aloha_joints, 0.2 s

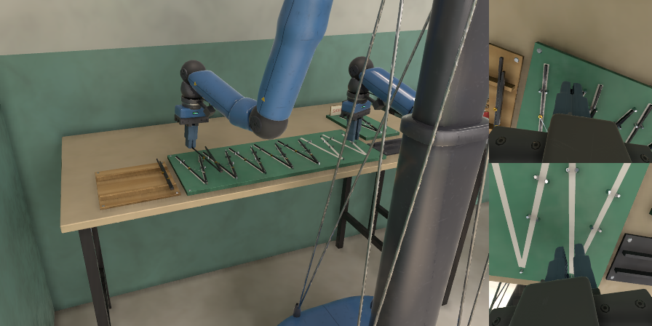R joints -18 -10 122 0 -111 -3, 347 -129 44, 0 0 -100, 35 -94 0, 13. L joints 21 12 96 -5 -106 -13, 481 388 45, 1 9 -100, 17 -98 -9, 3. Torso joints 697. Base. Camera -701 674 547, 84 -33 -43, -37 -93 0
[0.363, 0.215, 1.676, -0.087, -1.849, -0.222, 0.03, -0.311, -0.179, 2.123, 0.003, -1.945, -0.047, 0.14, 0.697, 0.000, 0.000, 0.000]

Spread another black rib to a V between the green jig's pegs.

[0.245, 0.175, 1.728, -0.091, -1.870, -0.124, 0.00, -0.218, -0.207, 2.149, -0.001, -1.944, -0.098, 0.14, 0.697, 0.000, 0.000, 0.000]
